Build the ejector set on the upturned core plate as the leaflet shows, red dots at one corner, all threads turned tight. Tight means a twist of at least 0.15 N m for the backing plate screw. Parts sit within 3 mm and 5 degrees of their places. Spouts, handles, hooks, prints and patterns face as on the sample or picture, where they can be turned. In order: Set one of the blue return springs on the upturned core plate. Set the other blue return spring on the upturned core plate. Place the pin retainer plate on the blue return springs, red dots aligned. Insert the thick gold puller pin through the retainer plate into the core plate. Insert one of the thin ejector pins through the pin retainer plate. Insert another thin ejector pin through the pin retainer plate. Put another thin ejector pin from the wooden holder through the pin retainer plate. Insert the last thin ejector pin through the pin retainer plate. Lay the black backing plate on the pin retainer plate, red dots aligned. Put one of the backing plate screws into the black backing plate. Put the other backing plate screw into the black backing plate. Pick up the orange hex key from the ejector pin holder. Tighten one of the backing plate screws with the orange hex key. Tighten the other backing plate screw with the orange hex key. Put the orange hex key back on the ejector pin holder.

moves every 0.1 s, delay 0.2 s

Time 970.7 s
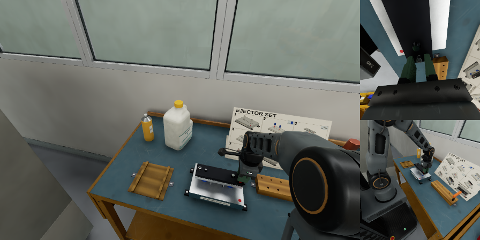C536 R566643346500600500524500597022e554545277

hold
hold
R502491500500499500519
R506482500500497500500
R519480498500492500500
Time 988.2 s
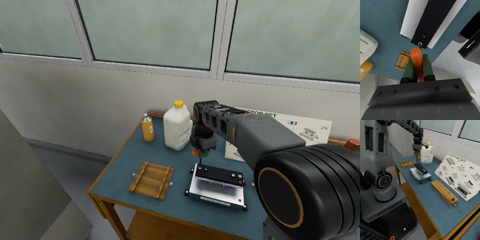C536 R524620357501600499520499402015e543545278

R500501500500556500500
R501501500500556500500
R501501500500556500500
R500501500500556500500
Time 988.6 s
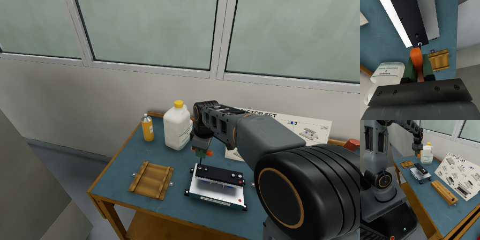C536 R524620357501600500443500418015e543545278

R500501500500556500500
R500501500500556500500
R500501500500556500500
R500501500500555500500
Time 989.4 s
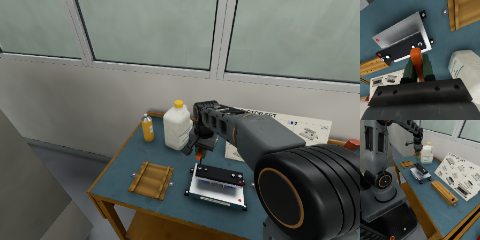C536 R524621357501600500422501563015e543545278

R500501500500556500500
R500501500500556500500
R500501500500556500500
R500501500500556500500
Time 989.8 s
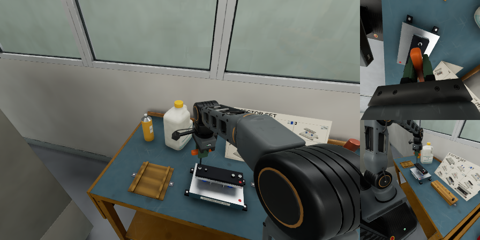C536 R524621357501600499492501600015e543545279

R500501500500556500500
R500501500500556500500
R500501500500552500500
R500500500500534500500
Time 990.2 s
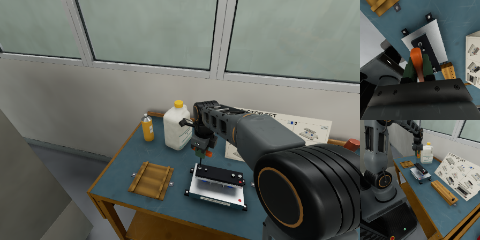C536 R524621357501600499560500580015e543545279

hold
hold
hold
R500497500500495500500
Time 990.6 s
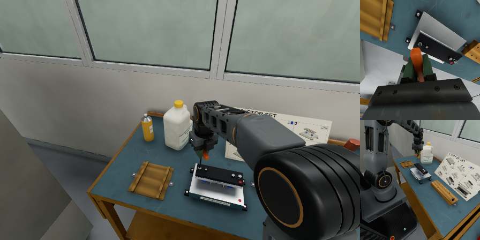C536 R524621357501600499591500541015e543545279

R500494500500487500500
R500494500500470500500
R500497500500455500500
R500499500500447500500
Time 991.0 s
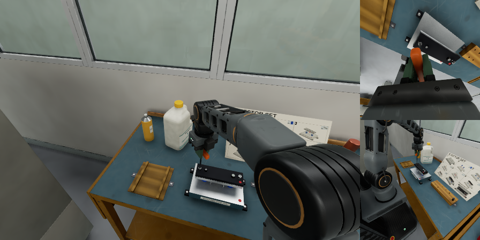C536 R524620357501600499587500549015e543545278

R500500500500446501500
R500500500500445501500
R500500500500445500500
R500499500500445500500
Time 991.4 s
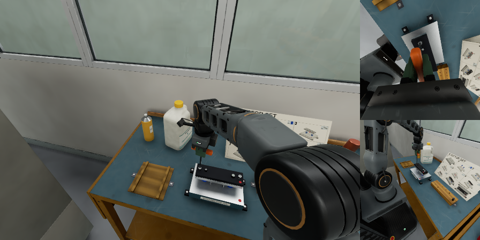C536 R524619357500600499524501597015e544545278

R500499500500446500500
R501500500500446500500
R500500500500445500500
R500499500500445500500
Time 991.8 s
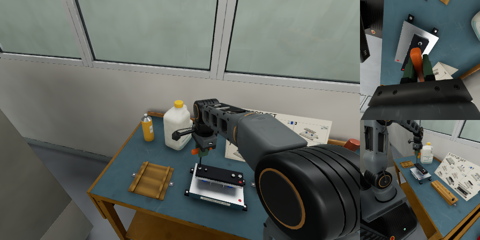C536 R524619357501600499446501584015e543545278

R500499500500445500500
R500500500500445500500
R500500500500445500500
R500500500500445500500
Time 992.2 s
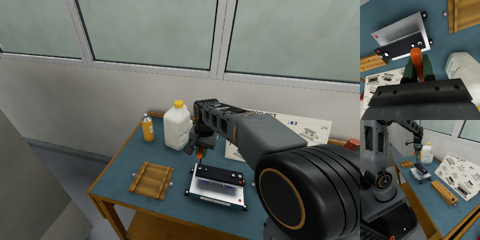C536 R524619357501600499404501530015e543545278

R500499500500445500500
R500499500500445500500
R500500500500445500500
R500500500500446500500
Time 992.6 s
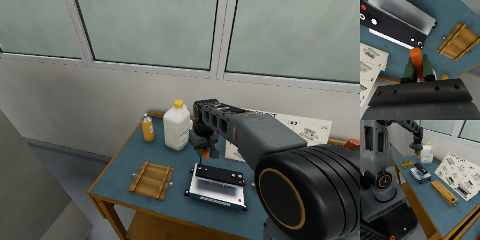C536 R524619357501600499418500442015e543545278

R501500500500446500500
R501499500500445500500
R500499500500445500500
R500499500500445500500
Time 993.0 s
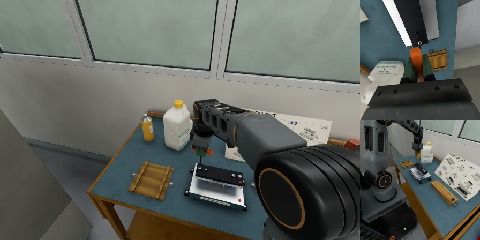C536 R524619357501600499484500401015e544545278

R500500500500445500500
R500500500500445500500
R500500500500448500500
R500503500500467500500
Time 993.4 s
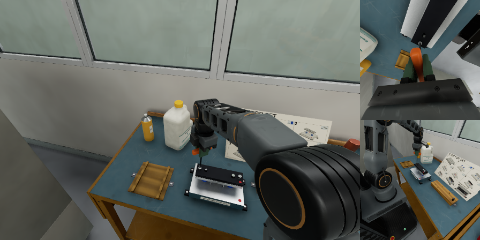C536 R524619357501600499560499420015e543545278

R500506500
hold
R500501500
hold
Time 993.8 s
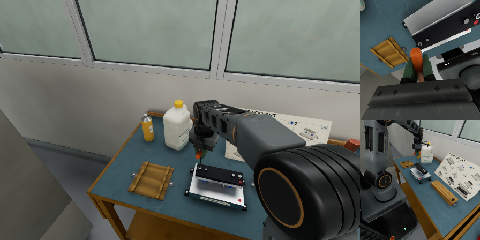C536 R524621357501600499586499449015e543545279

hold
R500501500500522500500
R500501500500545500500
R500501500500555500500
R500501500500556500500
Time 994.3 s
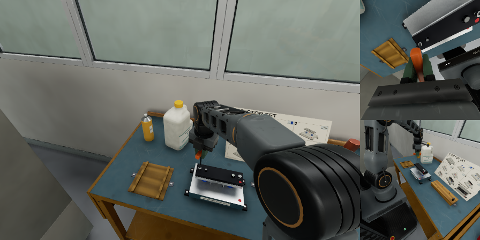C536 R524621357501600499580499439015e543545279

R500501500500556500500
R500500500500555500500
R500500500500556500500
R501501500500556500500
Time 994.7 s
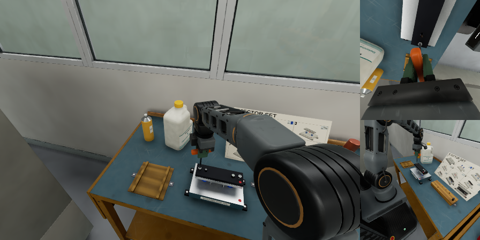C536 R524621357501600500500500400015e543545279

R501501500500556500500
R500501500500555500500
R500501500500555500500
R500501500500556500500
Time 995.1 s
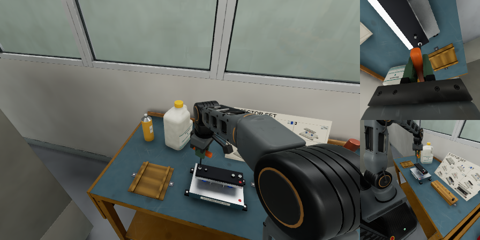C536 R524621357501600500427500431015e543545278

R500501500500557500500
R500501500500556500500
R500501500500556500500
R500500500500556500500
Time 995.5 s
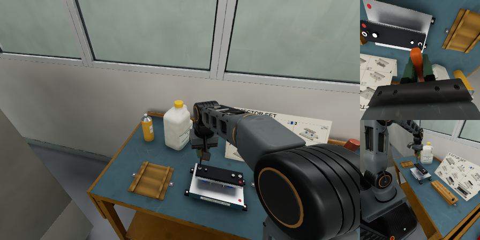C536 R524621357501600500400501506015e543545279

R500500500500556500500
R500501500500556500500
R500501500500556500500
R500501500500555500500
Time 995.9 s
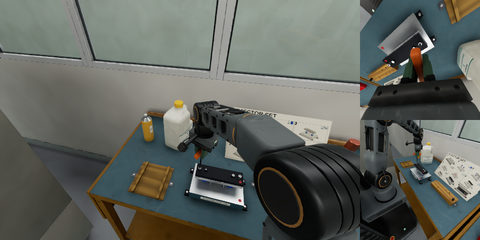C536 R524621357501600499437501577015e543545279

R500501500500556500500
R500501500500556500500
R500501500500556500500
R500501500500556500500
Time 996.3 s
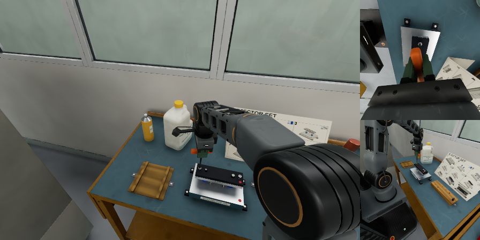C536 R524621357501600499513501599015e543545279

R500501500500555500500
R500500500500552500500
R500500500500533500500
R500500500500512500500
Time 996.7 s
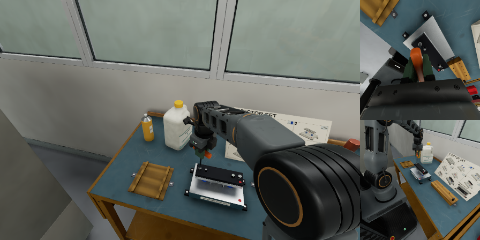C536 R524621357501600499575500566015e543545279

hold
hold
R500497500500495500500
R500494500500487500500
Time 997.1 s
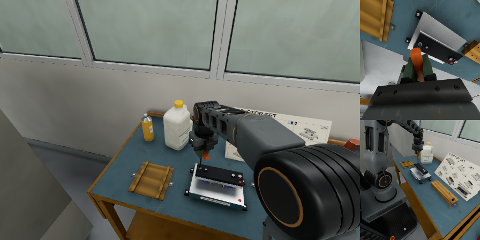C536 R524621357501600499591500541015e543545279

R500494500500470500500
R500497500500454500500
R500499500500447500500
R500500500500445500500
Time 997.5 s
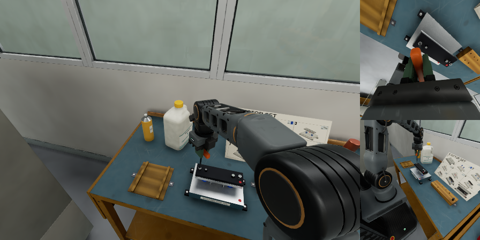C536 R524619357501600499574500567015e543545278

R500500500500445500500
R500500500500445500500
R500499500500446500500
R500499500500445500500
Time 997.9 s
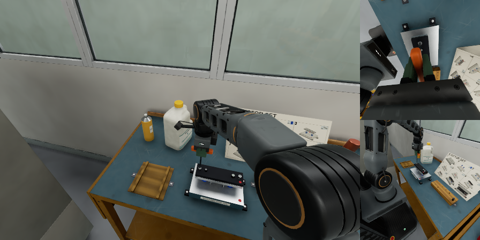C536 R524619357501600499503501600015e543545278

R500500500499445500500
R500500500499445500500
R500500500500445501500
R501499500500446501500
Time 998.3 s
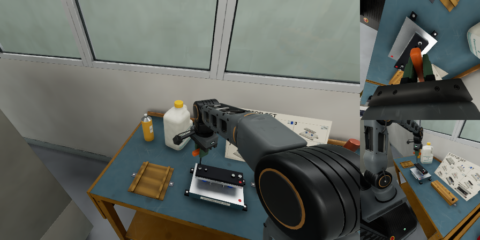C536 R524619357501600499430502572015e543545278

R501499500500445500500
R500500500500445500500
R500500500500445500500
R500500500500445500500
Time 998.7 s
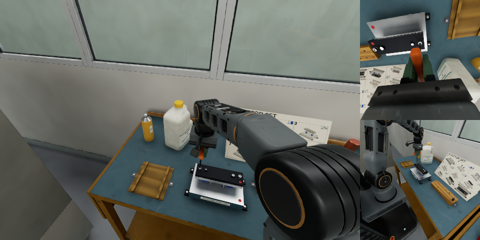C536 R524619357501600499400501499015e543545278

R500499500500445500500
R500499500500446500500
R500499500500445500500
R500500500500444500500
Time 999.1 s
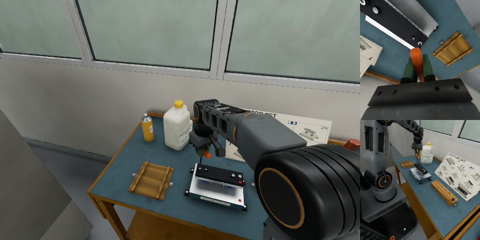C536 R524619357501600499431500428015e543545278

R500500500500445500500
R500500500500445501500
R500499500500446501500
R500499500500445500500
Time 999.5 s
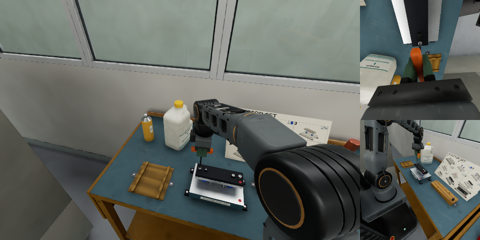C536 R524619357501600499505499400015e543545278

R500499500500446500500
R500500500500449500500
R500503500500468500500
R500506500500488500500
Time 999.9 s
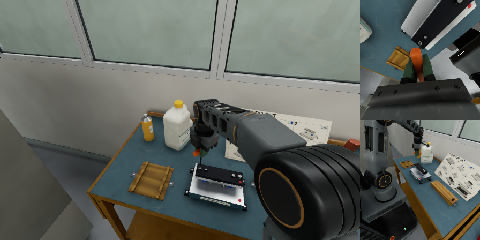C536 R524619357501600499575499434015e543545278

R500505500500498500500
hold
hold
R500501500500523500500
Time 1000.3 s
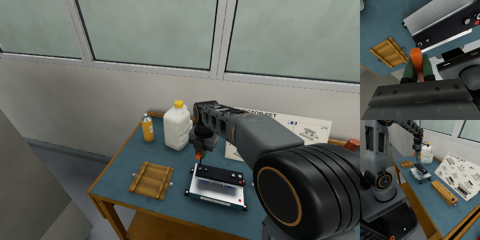C536 R524621357501600499586499450015e543545279

R500501500500546500500
R500501500500555500500
R500501500500555500500
R500501500500556500500
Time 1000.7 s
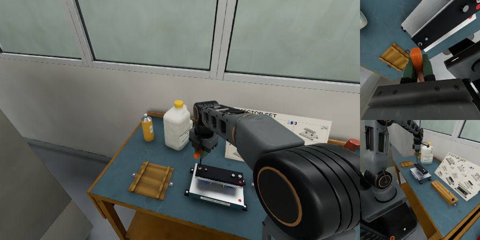C536 R524621357501600499558499418015e543545279

R500501500500556500500
R500501500500556500500
R500501500500556500500
R500501500500556500500
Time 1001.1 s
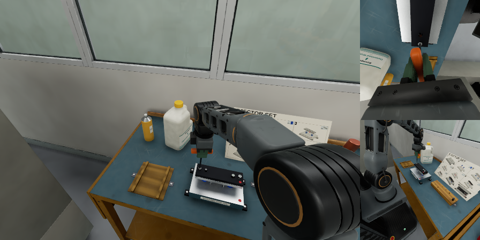C536 R524621357501600499480500402015e543545279

R500501500500556500500
R500501500500556500500
R500501500500556500500
R500501500500556500500
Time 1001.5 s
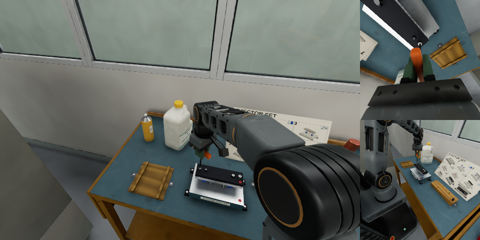C536 R524621357501600500415501448015e543545279

R500501500500555500500
R500500500500556500500
R500500500500556500500
R500500500500556500500
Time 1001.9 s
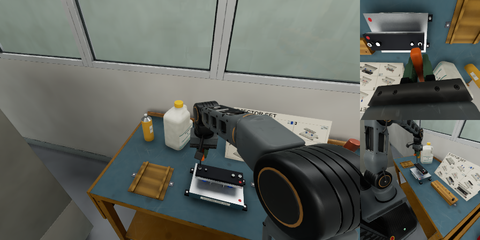C536 R524621357501600500404501527015e543545279

R500500500500556500500
R500500500500555500500
R500500500500556500500
R500500500500556500500
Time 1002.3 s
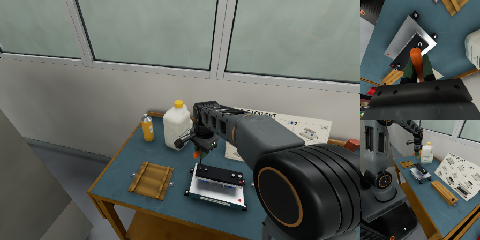C536 R524621357501600499445501583015e543545279

R500501500500556500500
R500501500500555500500
R500501500500556500500
R500500500500556500500
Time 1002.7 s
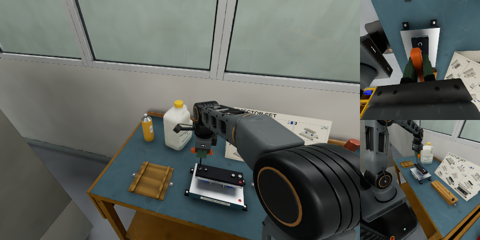C536 R524621357501600499533501594015e543545279

R499500500500552500500
R499500500500533500500
R500500500500513500500
hold
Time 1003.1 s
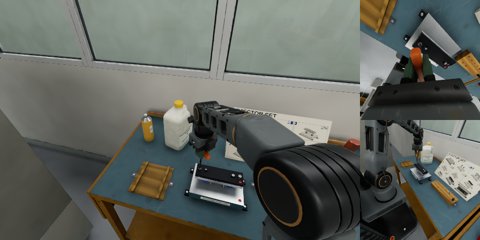C536 R524621357501600499586500551015e543545279

R500500500
R500500500500499500500
R500497500500494500500
R500494500500487500500
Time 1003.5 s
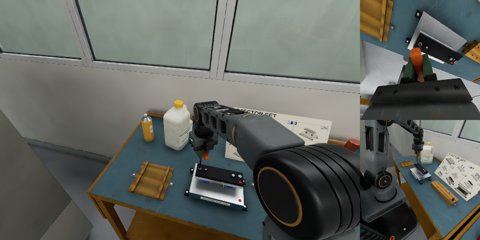C536 R524621357501600499591500541015e543545279

R500494500500471500500
R500497500500455500500
R500499500500447500500
R500500500500446501500
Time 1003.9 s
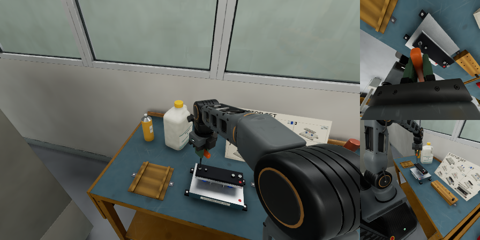C536 R524619357501600499567500574015e543545278

R500500500500445501500
R500500500500445500500
R500499500500445500500
R500499500500445500500
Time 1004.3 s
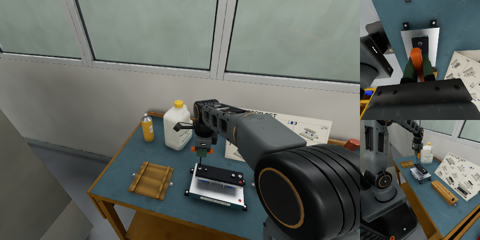C536 R524620357501600499494501600015e543545278

R501500500500445500500
R501500500500445500500
R500500500500446500500
R500499500500445500500
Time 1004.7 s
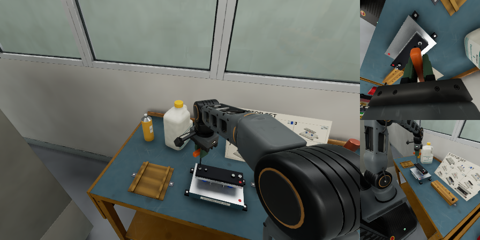C536 R524620357501600499430501572015e543545278

R500499500500445500500
R500499500500445500500
R500500500500446500500
R500500500500445500500
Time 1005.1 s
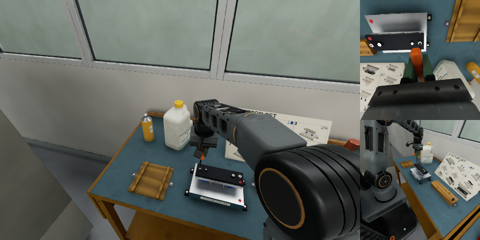C536 R524619357501600500401501490015e543545278

R500500500500445500500
R500500500500445500500
R500500500500445500500
R500499500500445500500
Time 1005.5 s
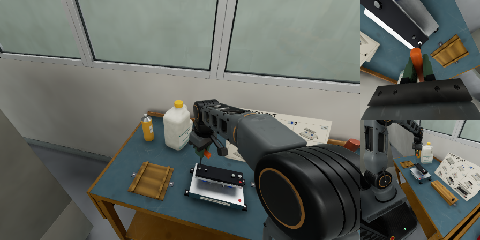C536 R524620357501600500431500428015e543545278

R500499500500445500500
R500499500500445500500
R500500500500445500500
R500500500500446500500
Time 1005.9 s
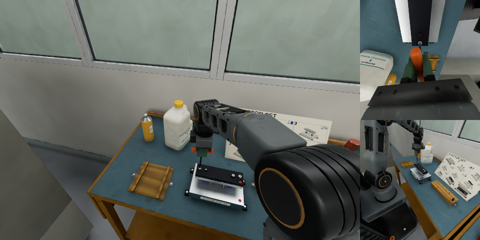C536 R524619357501600500505500400015e543545278

R500500500500445500500
R500500500500449500500
R500503500500467500500
R500505500500488500500
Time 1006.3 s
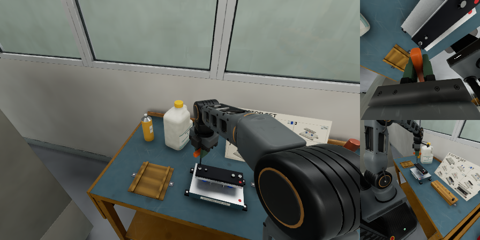C536 R524620357501600499580499440015e543545278

R500504500
hold
hold
R500500500500522500500
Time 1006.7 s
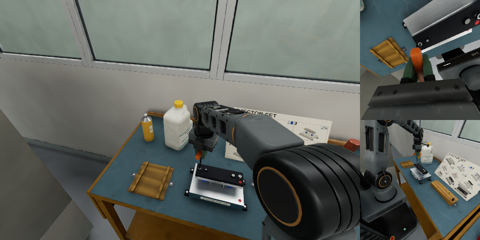C536 R524621357501600499586499449015e543545279

R501501500500543500500
R501501500500553500500
R500501500500553500500
R500501500500554500500
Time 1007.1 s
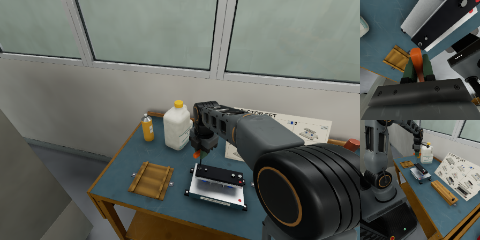C536 R524621357500600499551499414015e543545279

R500501500500554500500
R500501500500554500500
R500501500500554500500
R500500500500553500500
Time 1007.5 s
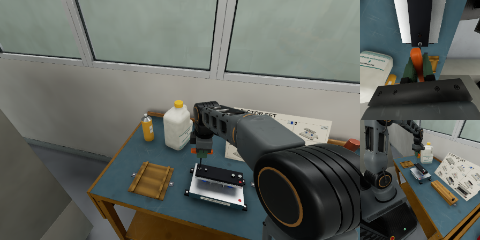C536 R524621357501600499474500403015e543545279

R500500500500554500500
R500500500500554500500
R500500500500554500500
R500500500500554500500
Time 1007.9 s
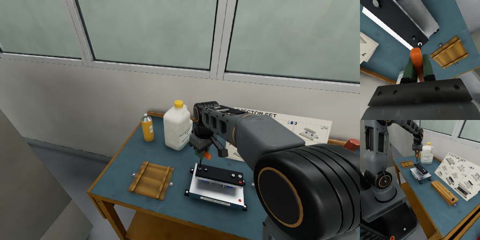C536 R524621357501600500419500442015e543545279

R500500500500554500500
R500500500500553500500
R500500500500554500500
R500500500500554500500
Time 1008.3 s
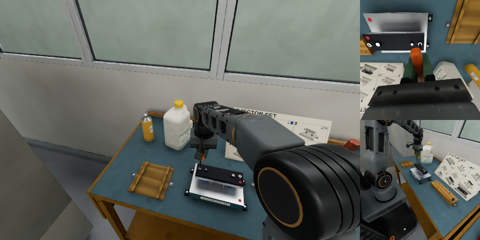C536 R524621357501600500401501516015e543545279

R500500500500554500500
R500500500500554500500
R500500500500554500500
R500500500500554500500
